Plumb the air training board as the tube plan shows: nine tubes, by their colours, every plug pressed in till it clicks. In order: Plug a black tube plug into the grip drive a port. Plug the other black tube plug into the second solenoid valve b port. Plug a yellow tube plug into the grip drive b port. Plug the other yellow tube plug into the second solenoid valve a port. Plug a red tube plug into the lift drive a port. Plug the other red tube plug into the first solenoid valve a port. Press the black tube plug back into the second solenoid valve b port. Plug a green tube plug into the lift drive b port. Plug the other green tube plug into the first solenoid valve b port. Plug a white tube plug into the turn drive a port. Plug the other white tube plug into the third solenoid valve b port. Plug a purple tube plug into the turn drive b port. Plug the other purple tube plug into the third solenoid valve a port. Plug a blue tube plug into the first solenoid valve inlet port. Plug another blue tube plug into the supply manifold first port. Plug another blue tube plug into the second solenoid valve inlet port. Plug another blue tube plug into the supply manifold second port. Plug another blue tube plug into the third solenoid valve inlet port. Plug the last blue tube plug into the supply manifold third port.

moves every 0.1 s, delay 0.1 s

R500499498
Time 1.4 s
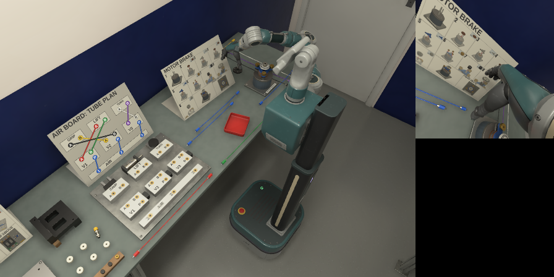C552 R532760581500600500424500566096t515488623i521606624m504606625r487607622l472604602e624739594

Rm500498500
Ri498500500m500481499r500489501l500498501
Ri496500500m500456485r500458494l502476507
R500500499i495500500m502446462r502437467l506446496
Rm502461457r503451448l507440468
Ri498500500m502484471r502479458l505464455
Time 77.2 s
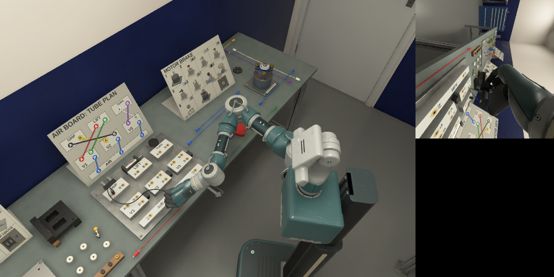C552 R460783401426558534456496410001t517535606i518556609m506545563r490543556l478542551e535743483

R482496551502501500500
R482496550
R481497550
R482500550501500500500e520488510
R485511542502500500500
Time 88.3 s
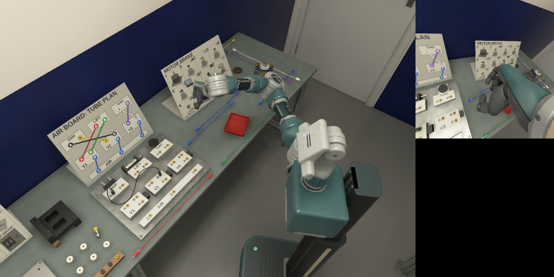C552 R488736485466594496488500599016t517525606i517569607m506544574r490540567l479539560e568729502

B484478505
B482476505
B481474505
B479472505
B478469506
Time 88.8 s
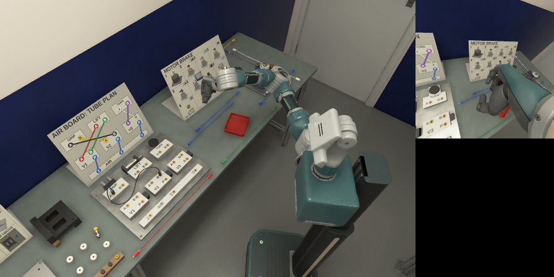C552 R497736494466594495486500599016t517525606i517569607m506544574r490540567l479539560e576729511

B476467507
B474465507
B473463507
B472461507
B470459508
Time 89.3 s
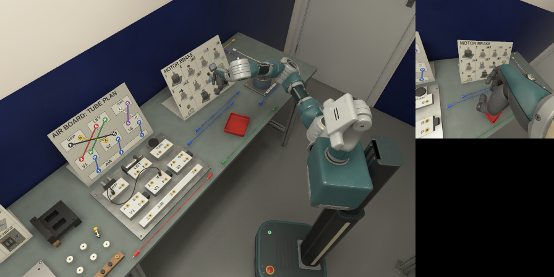C552 R509736507466594494483500599016t517525606i517569607m506544574r490540567l479539560e588729526

B469458508
B468456509
B467454509
B465453509
B464451509
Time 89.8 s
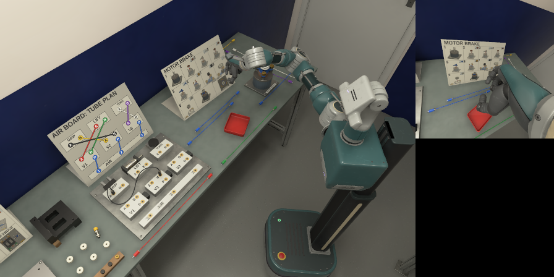C552 R525736524467594493480500598016t517525606i517569607m506544574r490540567l479539560e602729546

B464450510
B463449510
B462448510
B461446510
B460445511
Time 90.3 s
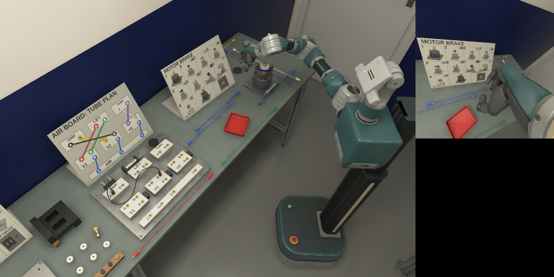C552 R542736545467594492477500597016t517525606i517569607m506544574r490540567l479539560e619729569

B460445511
B459444511
B459444511
B458443511
B458443511
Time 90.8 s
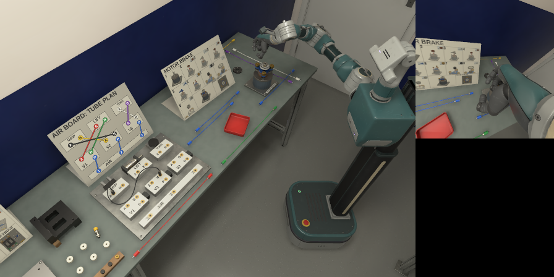C552 R561736569467594491473500596016t517525606i517569607m506544574r490540567l479539560e636729595

B458442511
B458442511
B458441511
B458442512
B458442512
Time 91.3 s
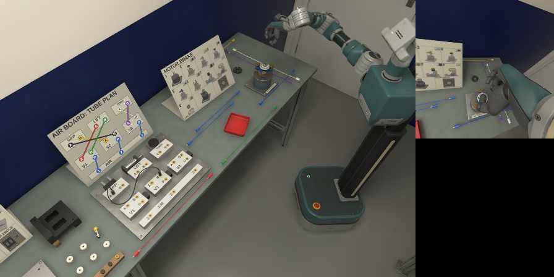C552 R579736594468594489469500595016t517525606i517569607m506544574r490540567l479539560e653729623

B458442511
B458442511
B459443511
B459444511
B460445510
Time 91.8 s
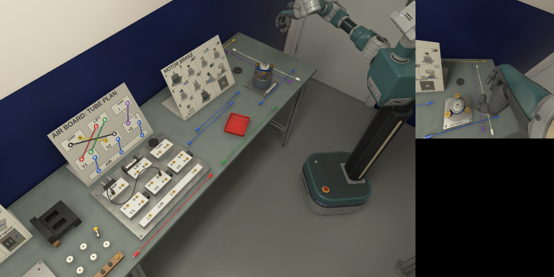C552 R596736620468594488465500594016t517525606i517569607m506544574r490540567l479539560e669729652

B460445511
B461446511
B461447511
B462449510
B463449509
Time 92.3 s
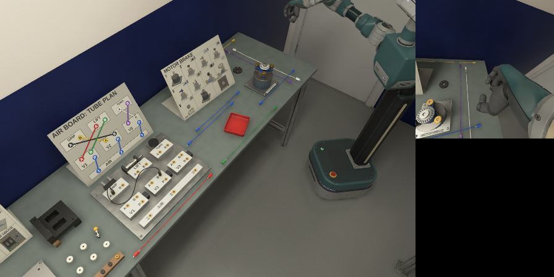C552 R611736644469594487462500592016t517525606i517569607m506544574r490540567l479539560e682729680

B464451509
B465452509
B466454509
B467455509
B469456509
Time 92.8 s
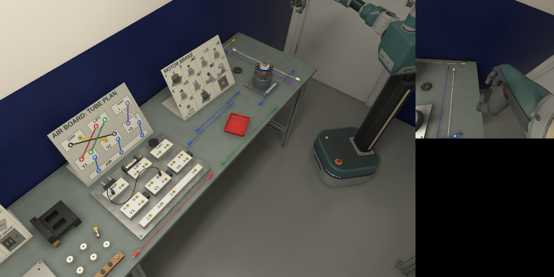C552 R623736667469594486459500591016t517525606i517569607m506544574r490540567l479539560e694729705

B470458508
B471460508
B472462507
B474464507
B475467506
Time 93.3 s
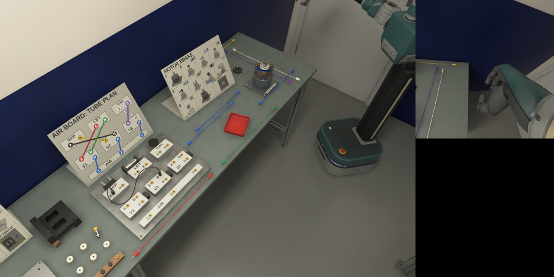C552 R633736686469594485456500590016t517525606i517569607m506544574r490540567l479539560e703729727

B477469506
B478470506
B480472506
B481475505
B483477504
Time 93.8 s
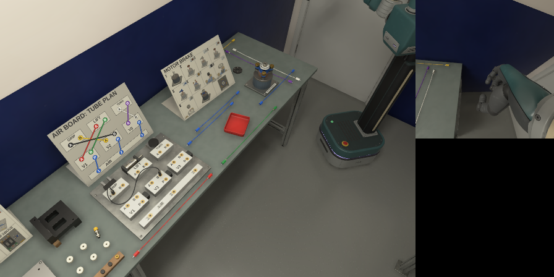C552 R640736701470594484454500589016t517525606i517569607m506544574r490540567l479539560e709729743

B485479504
B487482504
B488485503
B490487503
B492489502
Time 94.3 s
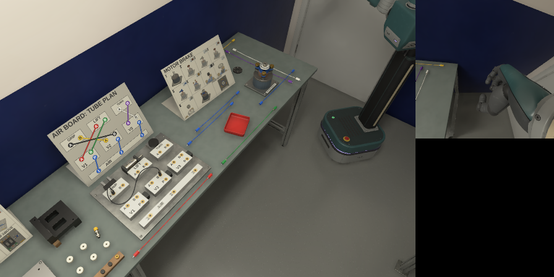C552 R644736710470594484453500588016t517525606i517569607m506544574r490540567l479539560e713729754

B494491502
B496494501
B498497501
B500498501
B502495504
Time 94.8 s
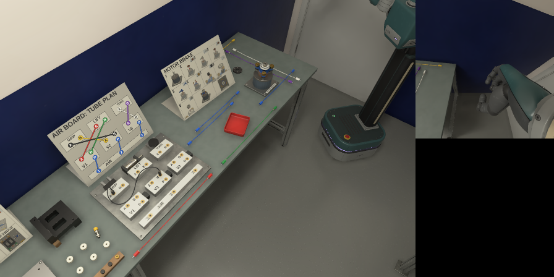C552 R646736713470594484453500588016t517525606i517569607m506544574r490540567l479539560e714729758

B506488510
B511480517
B515472523
B518466528
B521461532
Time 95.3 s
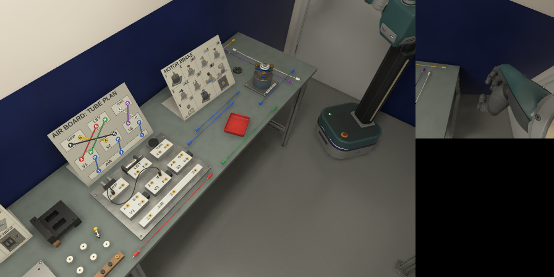C552 R636736713471594482448500585016t517525606i517569607m506544574r490540567l479539560e705729761

B524457536
B526454539
B527452541
B528451542
B528450542
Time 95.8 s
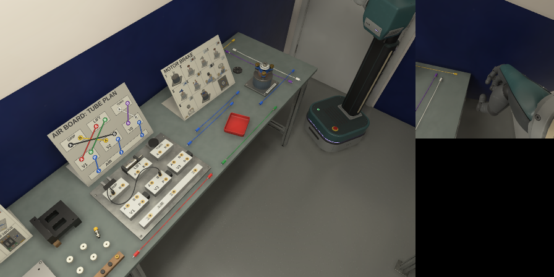C552 R611736711474594478437500577016t517525606i517569607m506544574r490540567l479539560e673729768

B528451542
B526453540
B525457537
B522461533
B519466529
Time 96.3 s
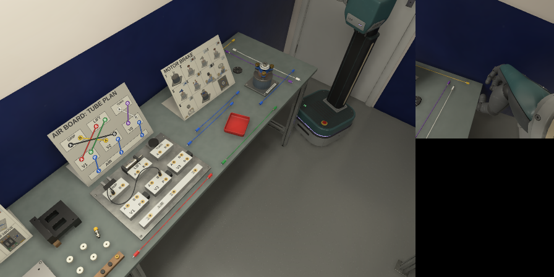C552 R585736705477594475426500568016t517525606i517569607m506544574r490540567l479539560e638729770

B515471524
B511478518
B507485512
B504493506
hold
